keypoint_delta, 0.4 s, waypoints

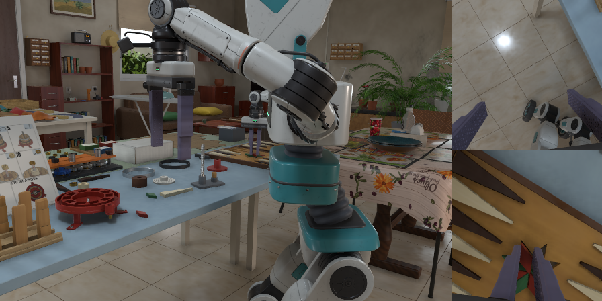R 146 383 1879, 0 100 0, -96 0 27, 19. L -108 155 796, 0 100 0, -51 0 86, 128. Base. Camera 427, 1 20 98, 100 -3 0

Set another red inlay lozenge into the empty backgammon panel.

R500507500490501502509501497 L500500500 B500500500
